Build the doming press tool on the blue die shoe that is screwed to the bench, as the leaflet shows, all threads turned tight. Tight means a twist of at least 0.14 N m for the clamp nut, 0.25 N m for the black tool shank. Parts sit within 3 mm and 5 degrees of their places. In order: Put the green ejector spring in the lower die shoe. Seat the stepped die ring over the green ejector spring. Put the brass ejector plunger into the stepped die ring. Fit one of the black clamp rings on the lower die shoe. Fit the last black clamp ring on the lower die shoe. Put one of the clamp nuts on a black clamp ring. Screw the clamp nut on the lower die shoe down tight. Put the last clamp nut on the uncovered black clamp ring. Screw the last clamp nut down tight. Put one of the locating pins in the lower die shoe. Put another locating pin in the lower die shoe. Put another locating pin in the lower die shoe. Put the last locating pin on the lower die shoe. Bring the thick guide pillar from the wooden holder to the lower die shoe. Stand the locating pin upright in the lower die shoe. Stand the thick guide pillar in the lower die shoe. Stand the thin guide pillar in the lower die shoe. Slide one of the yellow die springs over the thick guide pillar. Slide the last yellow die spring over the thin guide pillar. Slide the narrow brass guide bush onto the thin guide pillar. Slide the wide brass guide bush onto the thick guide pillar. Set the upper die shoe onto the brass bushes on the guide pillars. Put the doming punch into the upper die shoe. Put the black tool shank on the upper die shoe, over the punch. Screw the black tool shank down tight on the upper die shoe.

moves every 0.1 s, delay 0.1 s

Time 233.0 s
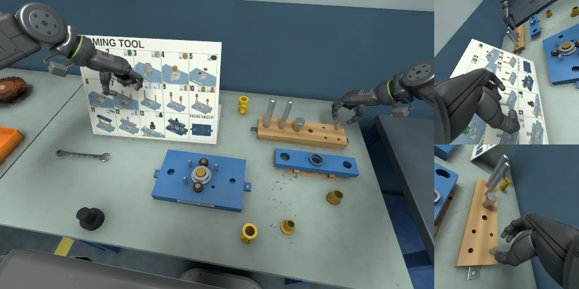C554 R602619356500600500424500564027t513519605i520559606m506559605r492534556l482533550e613560271 L444591356500600500407500462030t514489595i513430598m505464569r491466556l482467550e387550284 E509553

Lt499519505i505487504m501451529
Lt500511501i505495501m501466512
Lt498504500i503497500m501479501
Lt499502500
hold
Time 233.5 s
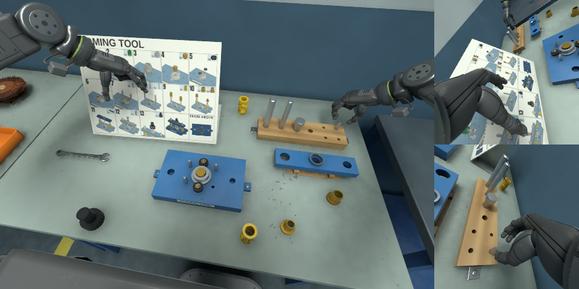C554 R602619356500600500424500564027t513519605i520559606m506559605r492534556l482533550e613560271 L444591356500600500407500462080t513510603i520412605m505413605r491466556l482467550e387550284 E509553

hold
hold
R500513498t500506500i500494500m500495500
R500525498
R501525498t500506500i500494500m500495500
R501515499t500506500i500494500m500495500
